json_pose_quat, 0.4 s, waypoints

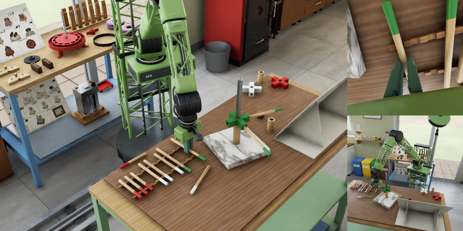R 868 -155 839, 0 -1 -100, 34 -94 0, 11. Base. Camera 2073 -717 1972, -75 31 -58, 41 91 -4
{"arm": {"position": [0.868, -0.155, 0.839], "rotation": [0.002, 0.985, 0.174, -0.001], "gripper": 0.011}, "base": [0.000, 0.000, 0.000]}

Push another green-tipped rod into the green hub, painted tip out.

{"arm": {"position": [0.885, -0.152, 0.890], "rotation": [0.003, 0.999, -0.043, -0.001], "gripper": 0.000}}
